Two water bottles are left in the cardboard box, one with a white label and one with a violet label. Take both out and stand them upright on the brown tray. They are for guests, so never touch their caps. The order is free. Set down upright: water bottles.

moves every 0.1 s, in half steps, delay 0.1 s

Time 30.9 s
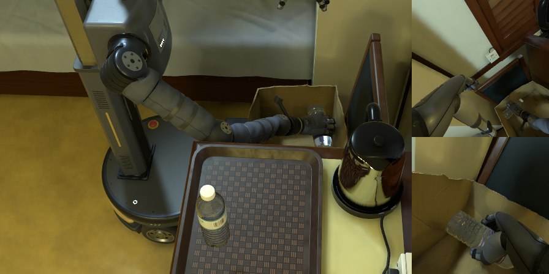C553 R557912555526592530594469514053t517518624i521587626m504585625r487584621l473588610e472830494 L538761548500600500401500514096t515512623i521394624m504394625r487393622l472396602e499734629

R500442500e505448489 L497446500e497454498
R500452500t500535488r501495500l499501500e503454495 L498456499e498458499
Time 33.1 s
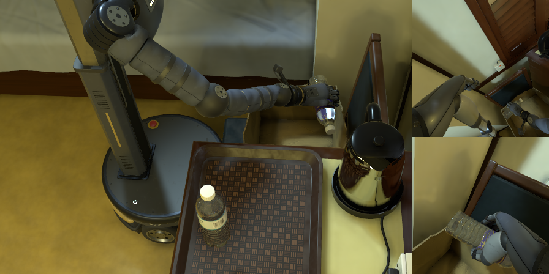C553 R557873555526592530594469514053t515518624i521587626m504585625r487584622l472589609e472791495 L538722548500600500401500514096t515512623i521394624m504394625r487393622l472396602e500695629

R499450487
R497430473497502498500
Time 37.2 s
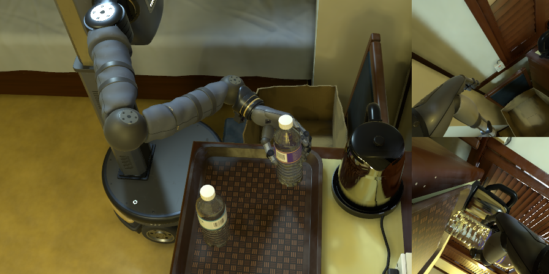C553 R518777436510518402599504511053t517518624i521587626m504585625r488583622l472589609e430737435 L538721548500600500401500514096t515512623i521394624m504394625r487393622l472396602e500695629

R498504499503500502500
R498510496505500503500e500496497
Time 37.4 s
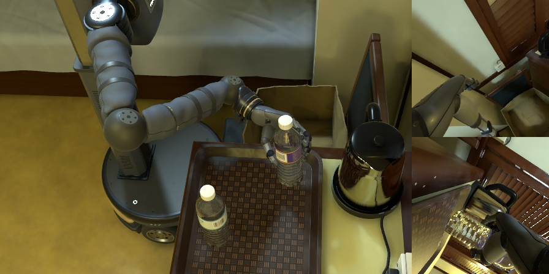C553 R518777436510518402599504511053t517518624i521587626m504585625r488583622l472589609e430737435 L538721548500600500401500514096t515512623i521394624m504394625r487393622l472396602e500695629

R496514495508500506500e497496500
R498516496510500507500e494498498
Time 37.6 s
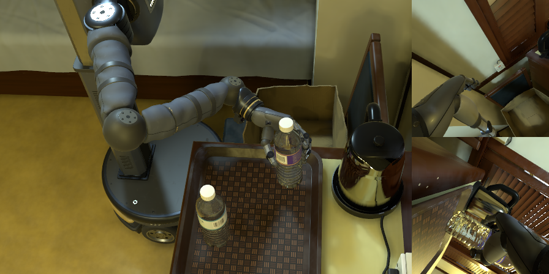C553 R518779435510520402599505511053t517518624i521587626m504585625r488583622l472589609e430737435 L538722548500600500401500514096t515512623i521394624m504394625r487393622l472396602e500695629

R498518496508500503500e498500499
R498518499504500501500
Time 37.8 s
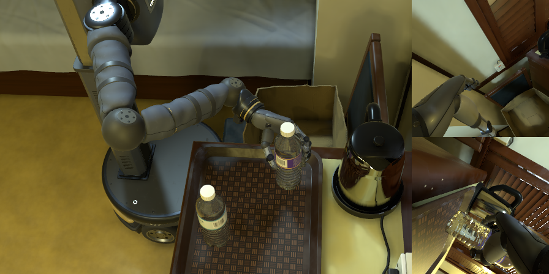C553 R518780435509523403599507511053t517518624i521587626m504585625r488583622l472589609e429737434 L538722548500600500401500514096t515512623i521394624m504394625r487393622l472396602e500695629

R497514500
R499510502
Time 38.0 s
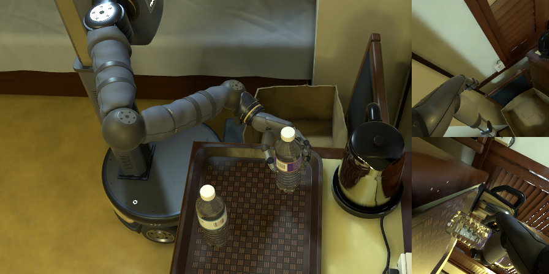C553 R518784434509526404599508511053t517518624i521587626m504585625r488583622l472589609e429737434 L538721548500600500401500514096t515512623i521394624m504394625r487393622l472396602e500695629

hold
hold
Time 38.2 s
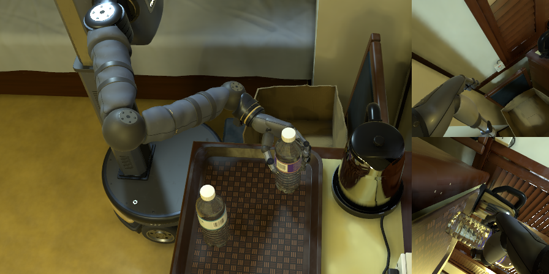C553 R518784434509525404599507511053t515518624i521587626m504585625r488584622l472589609e430737434 L538721548500600500401500514096t515512623i521394624m504394625r487393622l472396602e500695629

hold
hold
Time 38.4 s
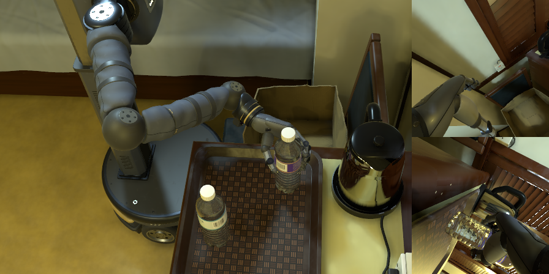C553 R517784434509525404599507511053t515518624i521587626m504585625r488584622l472589609e430737435 L538721548500600500401500514096t515512623i521394624m504394625r487393622l472396602e500695629

Rt499519496i500491500m501494499r500498500
R500498500t501500500i500500501m500499500r500499500
Rt500499500i500502500m500501500r500502500l500501500
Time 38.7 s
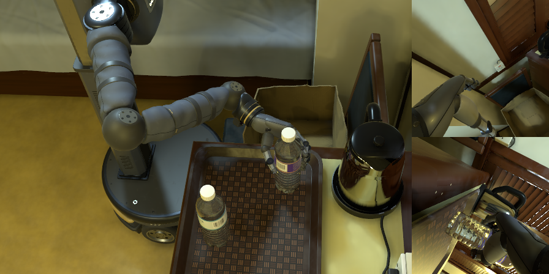C553 R518784434509525404599507511053t515518624i521587626m504585625r487584622l472589609e430737434 L538721548500600500401500514096t515512623i521394624m504394625r487393622l472396602e500695629

R501498498499500502500t500498500i500503500m500503500r500503500l500503499
Rt499498500i500503500m500504500r500504500l500504498
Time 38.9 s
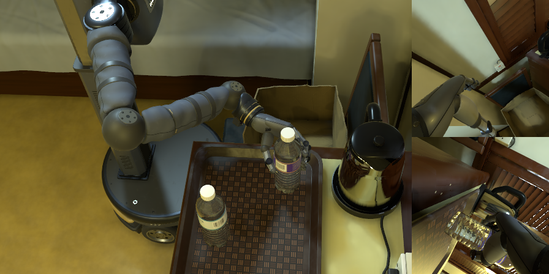C553 R518784434509526404599507511057t516515624i520588626m504586625r487584622l472589609e430737434 L538721548500600500401500514096t515512623i521394624m504394625r487393622l472396602e500695629

Rt499490500i500508500m500508500r500508500l500508497
Rt500478499i500515498m500515500r500513500l499513494
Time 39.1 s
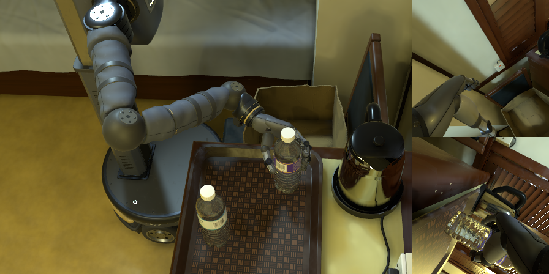C553 R518784434509525404599508511060t515514624i521590626m504588625r487587622l472591609e430737434 L538721548500600500401500514096t515512623i521394624m504394625r487393622l472396602e500695629

R499500502m500513500r500514500l499512494
R497500515t500488500m500506500r500507500
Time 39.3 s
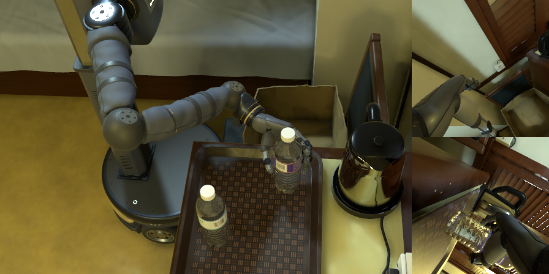C553 R518784434509525404599508511077t515504625i521598626m504595625r487593622l472597606e430737434 L538721548500600500401500514096t515512623i521394624m504394625r487393622l472396602e500695629

R495496531t500497500i501500500m500499500l500501500
R492490550i500497501l500499500
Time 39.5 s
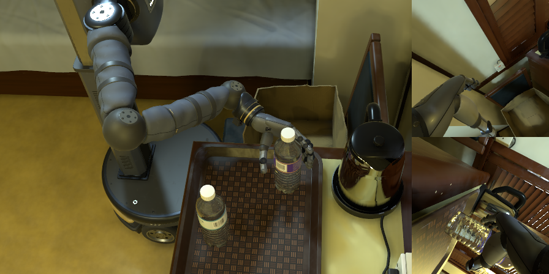C553 R517784435509525404599508511096t515493624i521605624m504602625r487601622l472601604e430737435 L538721548500600500401500514096t515512623i521394624m504394625r487393622l472396602e500695629

R485484567i500495501l500499501
R479478576
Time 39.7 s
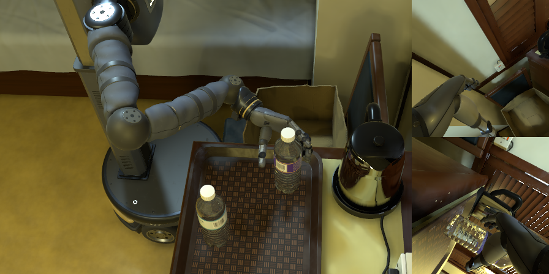C553 R516783441509525404599508511094t515493624i521604625m504600625r487601622l472601604e433737435 L538721548500600500401500514096t515512623i521394624m504394625r487393622l472396602e500695629

R475472570e536490511 Le500500500
R476472552
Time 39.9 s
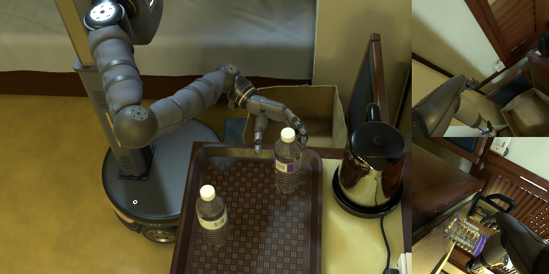C553 R515782447509525404599508512092t515493624i521601625m504600625r487601622l472600604e437737436 L538721548500600500401500514096t515512623i521394624m504394625r487393622l472396602e500695629

R482478533
R490488518
